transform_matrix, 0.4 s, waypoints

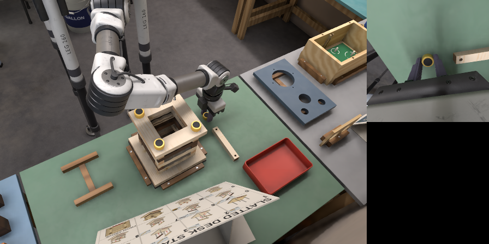R 554 192 16, 0 0 -100, 100 0 0, 29. Base. Camera 980 -242 841, -45 34 -83, 53 84 6
matrix: 0.005 1.000 -0.001 0.554 1.000 -0.005 0.002 0.192 0.002 -0.001 -1.000 0.016; gripper: 0.029
base: 0.000 0.000 0.000

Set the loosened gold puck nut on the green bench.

matrix: 0.004 1.000 -0.004 0.554 1.000 -0.004 0.001 0.192 0.001 -0.004 -1.000 0.014; gripper: 0.044
base: -0.001 0.000 0.000
